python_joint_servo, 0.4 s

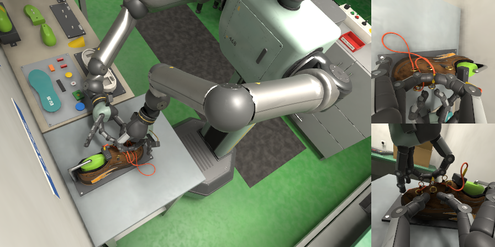R joints 44 41 -75 73 -17 54 109, 554 -48 907, 6 100 -2, 94 -5 34, 13, tips 0 -16 145, 23 103 129, 0 15 147, -23 103 129. L joints 104 -3 -125 102 -70 -21 12, 551 19 926, 52 17 -84, 85 -11 51, 0, tips 0 11 129, 23 -86 141, 0 -7 131, -23 -86 141. Torso joints 778. Base. Camera 713 323 1779, -41 -30 -86, -82 54 20
right.servo_j([0.772, 0.710, -1.316, 1.275, -0.293, 0.934, 1.910])
right.gripper.move(0.013)
right.move_thumb(0.000, -0.016, 0.145)
right.move_index(0.023, 0.103, 0.129)
right.move_middle(0.000, 0.015, 0.147)
right.move_ring(-0.023, 0.103, 0.129)
left.servo_j([1.823, -0.059, -2.180, 1.777, -1.221, -0.374, 0.203])
left.gripper.move(0.000)
left.move_thumb(0.000, 0.011, 0.129)
left.move_index(0.023, -0.086, 0.141)
left.move_middle(0.000, -0.007, 0.131)
left.move_ring(-0.023, -0.086, 0.141)
torso.move(0.778)
base.move(0.000, 0.000, 0.000)

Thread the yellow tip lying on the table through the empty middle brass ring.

right.servo_j([0.774, 0.701, -1.318, 1.266, -0.293, 0.931, 1.910])
right.move_index(0.023, 0.104, 0.129)
right.move_middle(0.000, 0.014, 0.147)
right.move_ring(-0.023, 0.104, 0.129)
left.servo_j([1.809, -0.055, -2.181, 1.766, -1.217, -0.386, 0.191])
left.move_thumb(0.000, 0.009, 0.128)
left.move_index(0.023, -0.090, 0.139)
left.move_middle(0.000, -0.002, 0.128)
left.move_ring(-0.023, -0.089, 0.139)
